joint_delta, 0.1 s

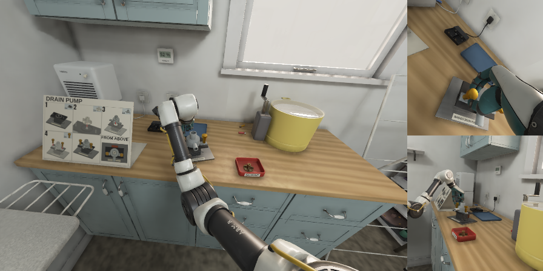R joints 60 1 85 -13 -104 16, 636 -274 125, 0 1 -100, 92 -39 0, 20, tips 13 28 124, 24 63 125, 6 62 124, -9 40 60, -21 39 54. Torso joints 267. Base. Head -32 28. Camera 120 -51 504, 69 -46 -55, -53 -85 5

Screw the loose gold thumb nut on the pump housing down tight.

R527449407310495700485t502507498i500497499m500498499r500501500l501500500 B500500500
